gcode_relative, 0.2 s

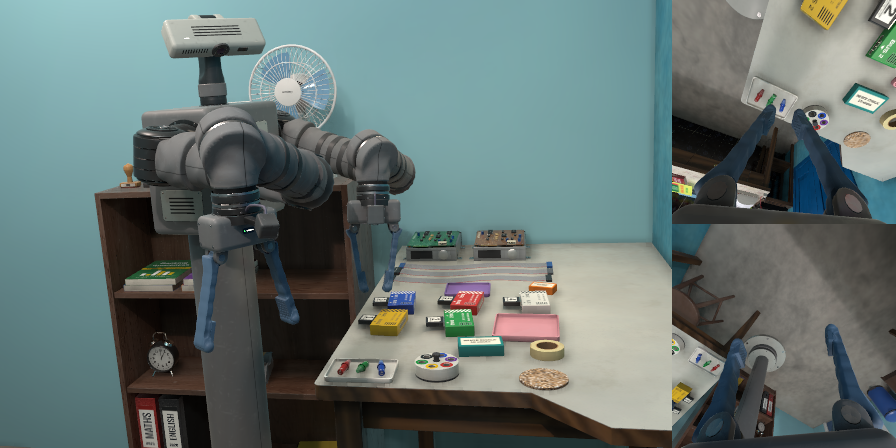R 447 -637 219, 0 0 -100, -45 -89 0, 124. L 464 -192 152, 4 -20 -98, 90 44 -5, 27. Camera 952 -1456 544, -40 90 -19, 92 39 -7

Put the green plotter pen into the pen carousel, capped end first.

T2 G91 G1 X-2.9 Y-22.4 Z-23.8 A-1.9 B-1.3 C-7.1 S17.3
